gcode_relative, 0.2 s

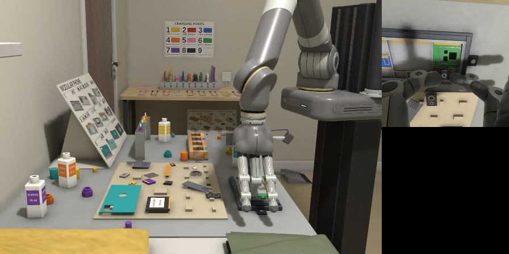R 503 392 34, 0 2 -100, 26 97 2, 12, tips 0 -19 158, 30 121 160, 0 17 160, -30 123 159. Camera 914 1213 407, -29 -93 -23, -96 29 2

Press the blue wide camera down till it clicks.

G91 G1 X0.0 Y0.0 Z0.9
M100 (ring) 0.0 1.1 -1.2
